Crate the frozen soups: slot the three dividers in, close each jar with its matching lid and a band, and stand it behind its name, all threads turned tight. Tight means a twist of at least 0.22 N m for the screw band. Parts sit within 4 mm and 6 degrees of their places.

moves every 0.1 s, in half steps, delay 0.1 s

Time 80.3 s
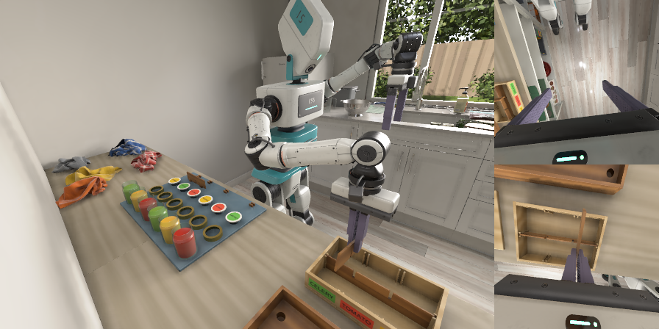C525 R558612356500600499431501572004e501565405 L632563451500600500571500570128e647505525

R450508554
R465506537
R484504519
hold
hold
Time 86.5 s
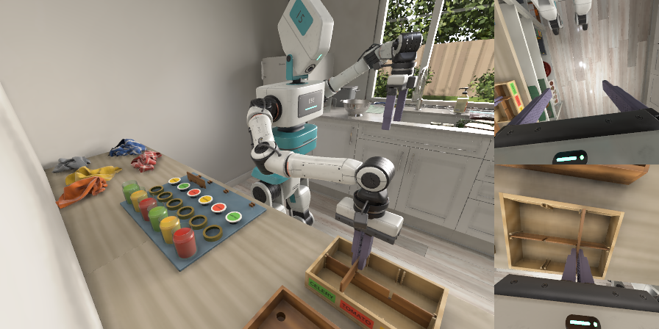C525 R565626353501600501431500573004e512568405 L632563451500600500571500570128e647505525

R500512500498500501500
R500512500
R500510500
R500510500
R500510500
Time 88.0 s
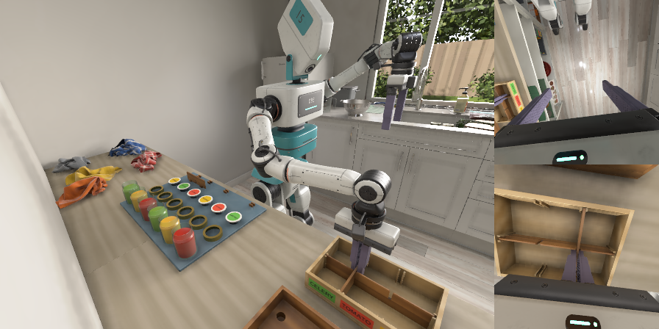C525 R565634353501600500431500573004e512571406 L632563452500600500571500570128e647505525

R500500500500500500500
hold
hold
hold
R500502500500500500520
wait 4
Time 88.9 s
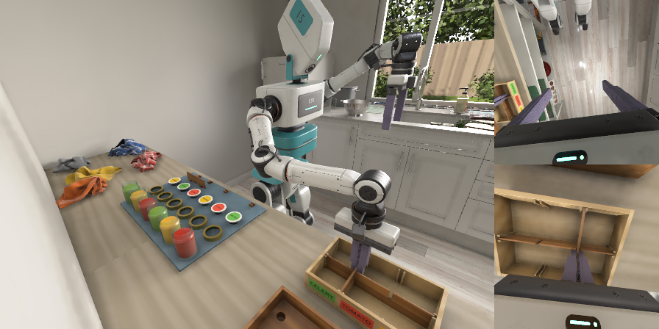C525 R565634353501600500431500573018e512571406 L632563451500600500571500570128e647505525

hold
R500498500
R500486500
R500472500501500502500
R489454511499490503500
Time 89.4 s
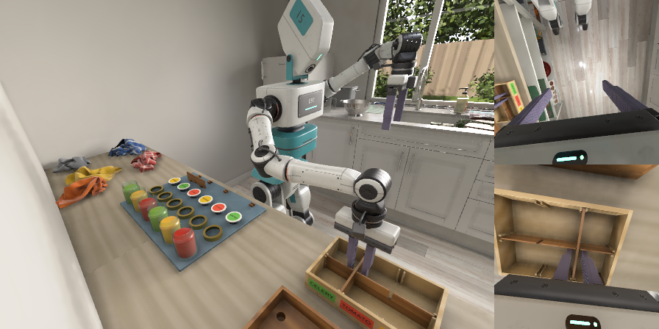C525 R565631353500600500431500573024e512570406 L632563451500600500571500570128e647505525

R477438528499476503504
R455450554500456500500
R433480580502436499500
R421498594503426501500
R420500598503422501500
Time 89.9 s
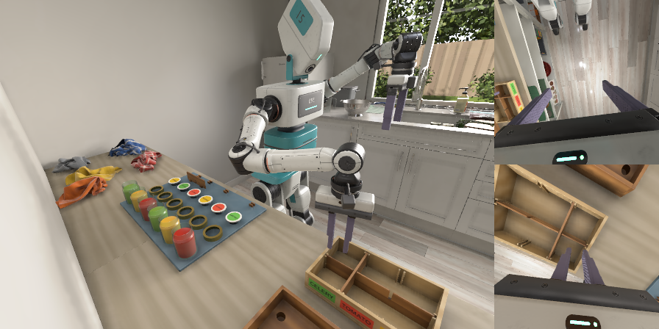C525 R551622369499600499406500534028e488567408 L632563451500600500571500570128e647505525

R419498601503422501500
R418498599504422500500
R420500598504422500500
R422500597504422500500
R429500588504430500500
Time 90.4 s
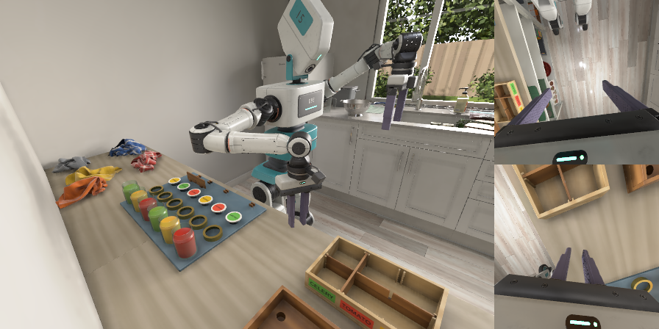C525 R528621396499600499408499461028e459548423 L632563451500600500571500570128e647505525

R439500575502440499500
R455500554502456499500
R473498534503472501500
R488500518503486501500
R496502506
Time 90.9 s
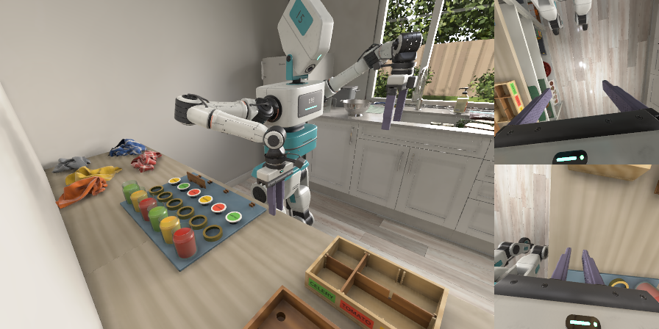C525 R518621409499600499429499430028e450532434 L632563451500600500571500570128e647505525

R498500501502500499500
hold
hold
B497500500
B491500500
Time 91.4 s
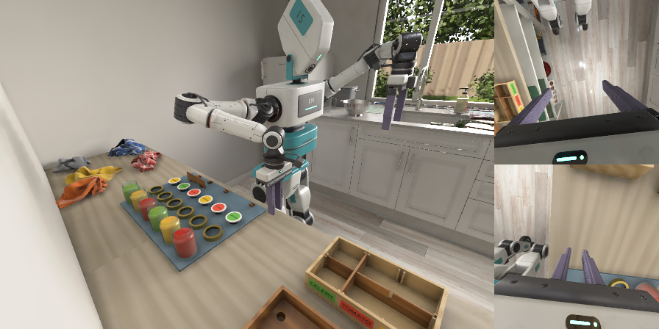C525 R517621410499600500429500430028e450532435 L631563452500600500571500570128e646505525

B483500500
B475500500
B468500500
B461500500
B455500500
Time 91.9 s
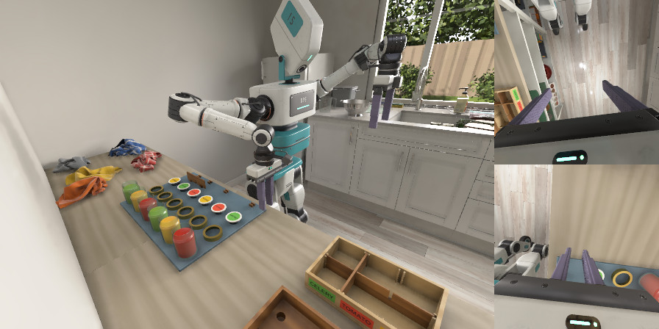C525 R505621422499600500429500430028e440532445 L619563464500600500571500570128e636505535

B449500500
B444500500
B440500500
B436500500
B433500500
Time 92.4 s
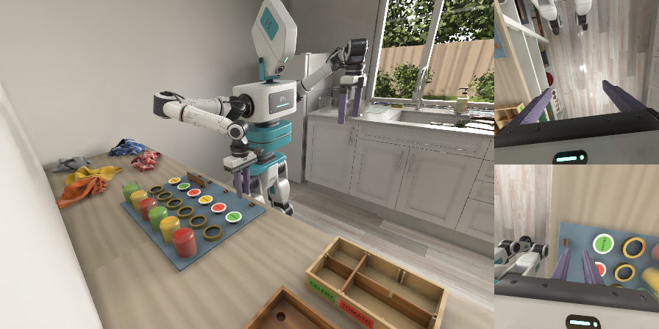C525 R484621443499600500429500430028e417532468 L599563485500600500571500570128e613505558

B432500500
B431500500
B431500500
B432500500
B435500500
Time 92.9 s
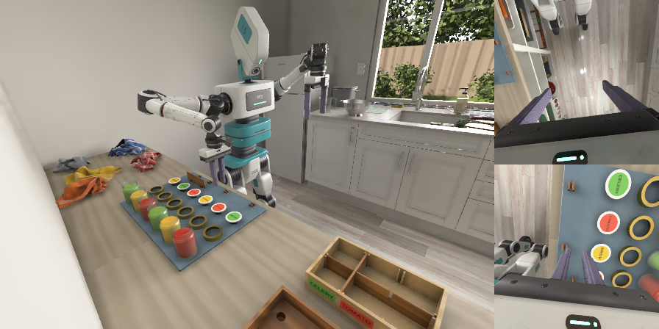C525 R457621470499600500429500430028e390532496 L571563513500600500571500570128e586505586

B437500500
B441500500
B445500500
B450500500
B456500500
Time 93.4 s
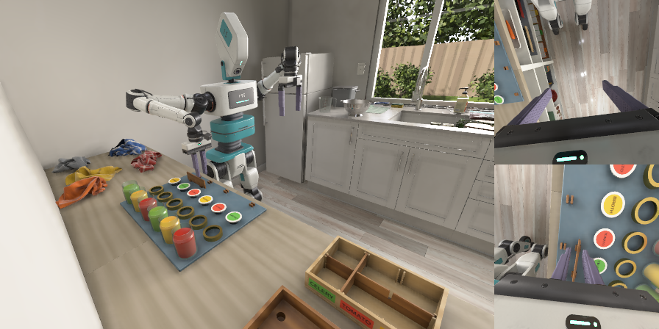C525 R434621493500600500429500430028e367532519 L549563536500600500571500570128e564505609

B463500500
B470500500
B477500500
B484500500
B492500500
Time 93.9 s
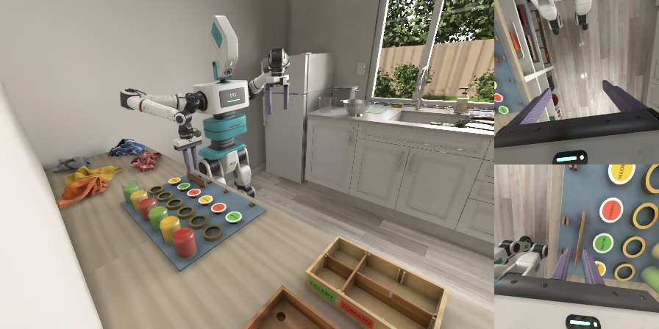C525 R423621505500600500429500430028e356532530 L538563547500600500571500570128e553505620

hold
hold
R505512490
R504522483
R503538486
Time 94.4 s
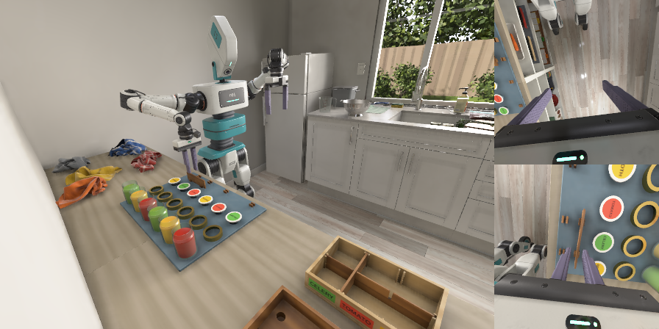C525 R424623503499600500429500430028e357534528 L538563547500600500571500570128e553505620

R503548492
R503542497
R500528500499500498472
R500514500
hold
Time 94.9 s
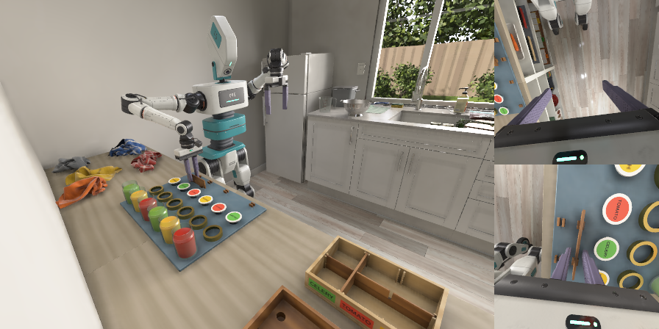C525 R424633502500600500429500430028e359537526 L537563547500600500571500570128e552505620

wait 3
R500500500
hold
hold
R500484500
R501466497500502500500
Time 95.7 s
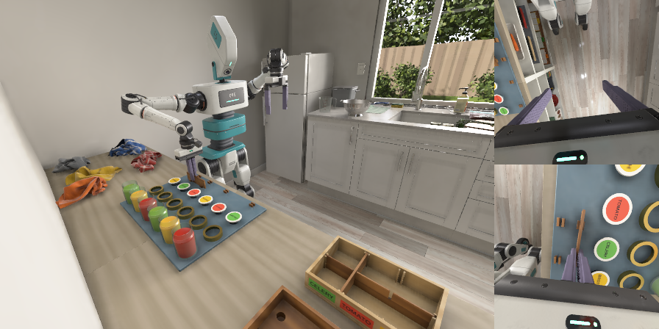C525 R424632502500600500429500430004e358537526 L537563547500600500571500570128e552505620

R513450484500514500500
R528444467500530500500
R548460440501550502500
R567480418500568500500
R574492409500578500500
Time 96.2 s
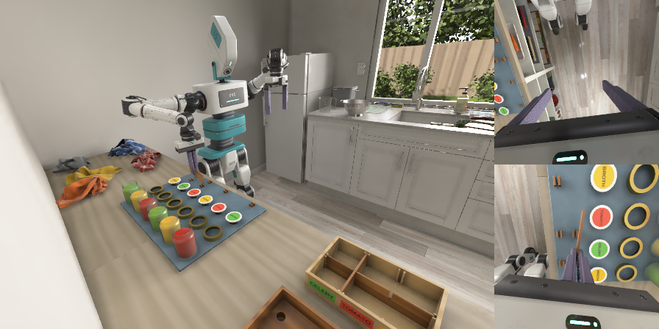C525 R432620492500600500411500454004e365549518 L537563547500600500571500570128e552505620

R576492408498580501500
R576490408498580501500e605568446
R575490406496580501500
R575490406496580501500
R571492412496576501500
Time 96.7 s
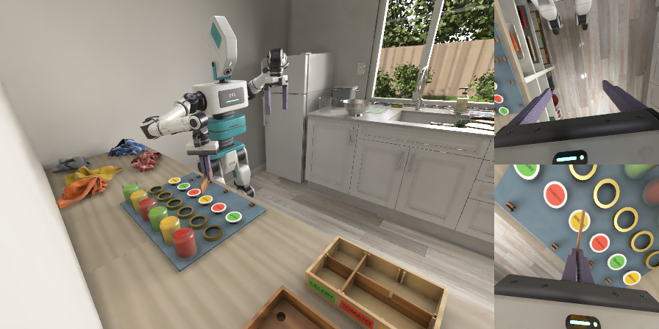C525 R453618467500600502404499529004e395567504 L537563547500600500571500570128e552505620

R560492423496564500500
R548494436496552500500
R534496455496538500500
R521498470496522501500
R509500484496510501500
